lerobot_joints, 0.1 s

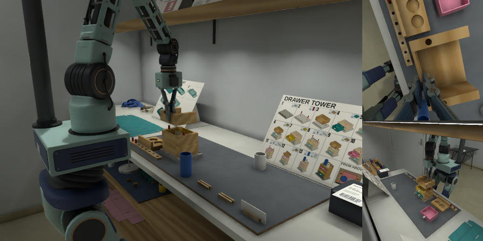R joints -28 17 -4 122 1 41 -67, 392 158 193, 1 -1 -100, 100 -1 1, 4. Torso joints 404. Base. Camera -213 -849 466, 53 81 -24, 83 -55 -1
{"j1.pos": -27.7, "j2.pos": 16.9, "j3.pos": -4.3, "j4.pos": 121.9, "j5.pos": 1.2, "j6.pos": 41.1, "j7.pos": -66.7, "grip.pos": 3, "t1.pos": 403.9, "forward.pos": 0.0, "left.pos": 0.0, "turn_left.pos": 0.0}

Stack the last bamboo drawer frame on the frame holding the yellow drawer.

{"j1.pos": -26.7, "j2.pos": 17.7, "j3.pos": -4.3, "j4.pos": 123.1, "j5.pos": 1.4, "j6.pos": 39.0, "j7.pos": -67.8, "grip.pos": 0, "t1.pos": 403.9, "forward.pos": -0.2, "left.pos": 0.2, "turn_left.pos": 0.0}
